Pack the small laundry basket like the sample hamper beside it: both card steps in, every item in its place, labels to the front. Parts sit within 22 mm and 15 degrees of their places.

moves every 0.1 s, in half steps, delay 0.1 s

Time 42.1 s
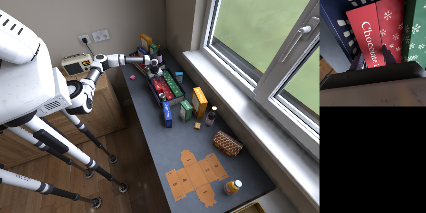C552 R479718482499600500593501536052e394644458

R500504500500500500500
hold
hold
hold
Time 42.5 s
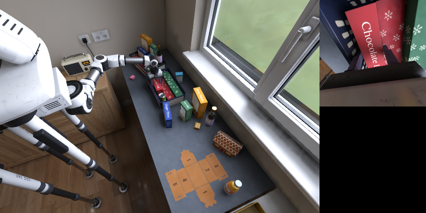C552 R479719482500600500593500536058e394644458

hold
hold
R500480500
R499458498
R502436490
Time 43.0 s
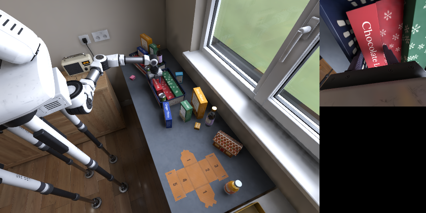C552 R479717482500600500593500536058e394644458

R506426475500502500508
R515434447500504500500
R521452422500506500500
R525470407500508500500
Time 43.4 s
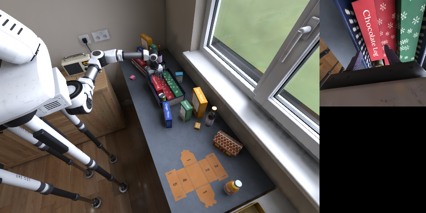C552 R481703474500600500594500534066e393636458

R527484401498508501500
R528490399498508501500
R528492399500508500500e530498497
R528492399500510500500
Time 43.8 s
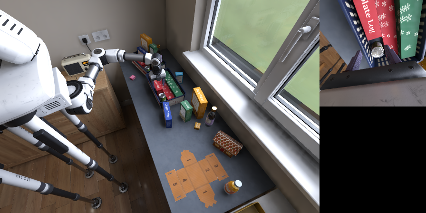C552 R487699453500600500596500528066e397632458

R528492399498510501500
R527492401498508501500
R526492400498508501500
R528490399500508500500
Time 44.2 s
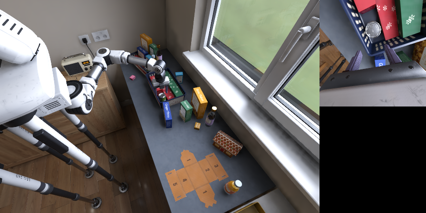C552 R493697431500600500598500522066e405631456

R528490399500508500500
R527490401500508500500
R526492404500508500500
R521494422498506501500
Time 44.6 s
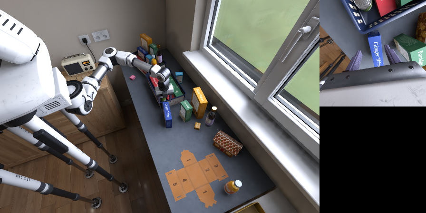C552 R499695410500600501599500516066e418630453

R516496444498504501500
R509496472
R502498490
hold
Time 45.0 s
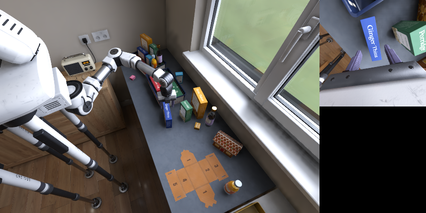C552 R502694400499600500599500514066e427629449

hold
R502526504499502498500
R503552505
R503568505500502500500
R504570503500502500485
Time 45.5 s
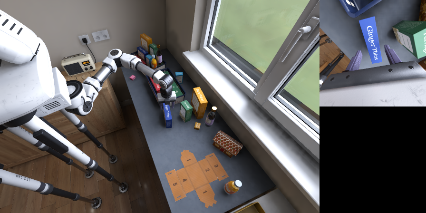C552 R502700401500600500599500513066e427632449

R501562502
R500544500
R500522500
R500508500
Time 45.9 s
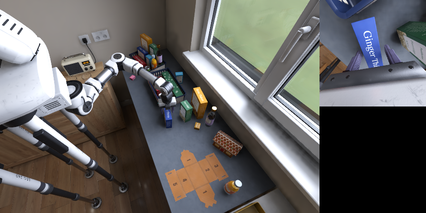C552 R502712401500600500599500512058e428638449

hold
R500500500500500500488
hold
hold
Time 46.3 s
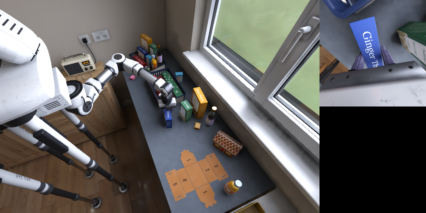C552 R502713401500600500599500512042e428638449

hold
R500474500500500500494
R500446500
R500418500
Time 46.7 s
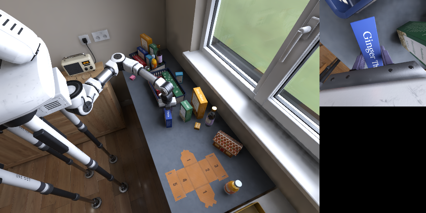C552 R502710401500600500599500512041e428638449

R500400500e491458500
R500390500
R500392504
R497404526500498500500
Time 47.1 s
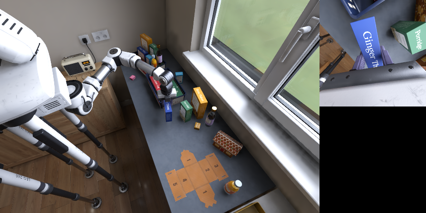C552 R502689401500600500599500512040e426629449

R493422552500496500500
R491458579500492500500
R489490598500492500500
R488508605500492500500
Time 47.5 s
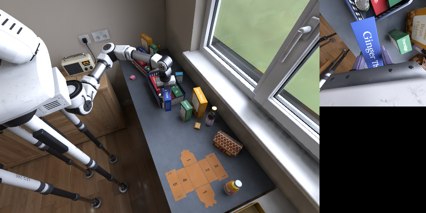C552 R500676414500600500599500516040e420621450

R486512606500492500500
R486512606502490499500
R487510608502490499500
R488510607502492499500
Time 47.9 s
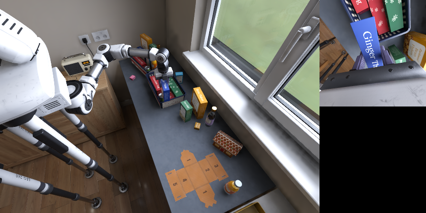C552 R497679436500600500597500522040e410624454

R488512605500492500500
R488512605500492500500
R486510606502492499500
R486510606502492499500
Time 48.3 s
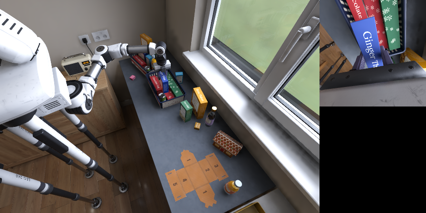C552 R495682459500600499596500528040e405627456

R488510605500490500500
R488512605500490500500
R488510601502492499500
R491508584503494501500
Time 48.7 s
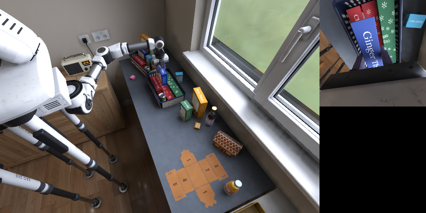C552 R492684482500600499594500535040e405629456

R493504561503496501500
R497502530502498499500
hold
R502498499
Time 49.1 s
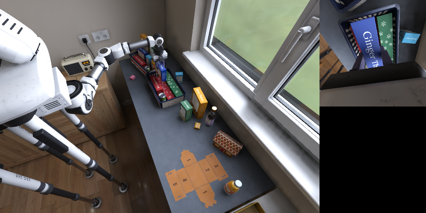C552 R490686492500600500593500537040e408631456

hold
R500502500
R499516498
R500536496500502500500
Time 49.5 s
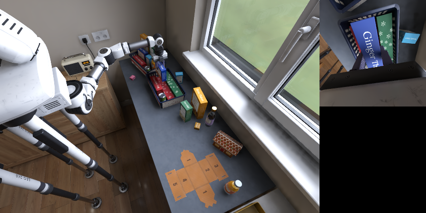C552 R490686492500600500593500537040e408631456

R501554497
R502560499
R500554500
R500542500
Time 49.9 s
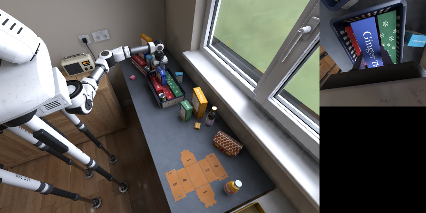C552 R491698492500600500593500536040e408636456

R500530500
R500522500500500500516
R500512500
hold
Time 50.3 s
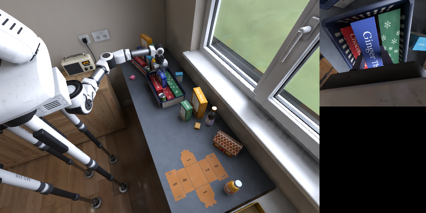C552 R491704492500600500593500536041e408640456

hold
hold
hold
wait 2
R500478500
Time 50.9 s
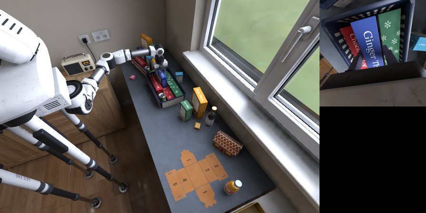C552 R491704492500600500593500536056e408640456

R498454501
R496434502500494500500
R495430503500482500510
R488434508500460500500
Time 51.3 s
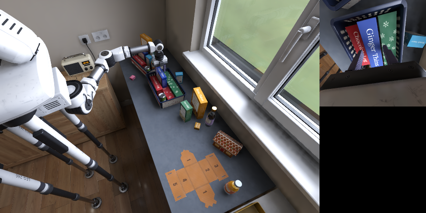C552 R490694492500600500592500539056e407636456

R480444514498438501500
R475460516498426501500
R475476516500424500500
R476486516500424500500
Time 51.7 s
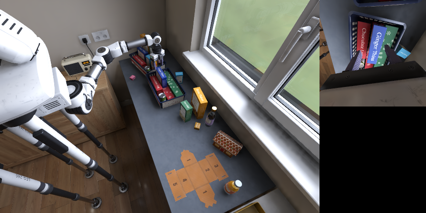C552 R486684495500600500565500576066e405629456

R476490516498424501500
R476494516498424501500
R476496516500426500500
R475500516500426500500
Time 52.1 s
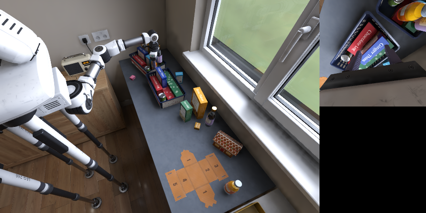C552 R481682498500600500515500599066e402627456

R475500516500424500500
R477502517500424500500
R476502516500424500500
R475502516499424498500
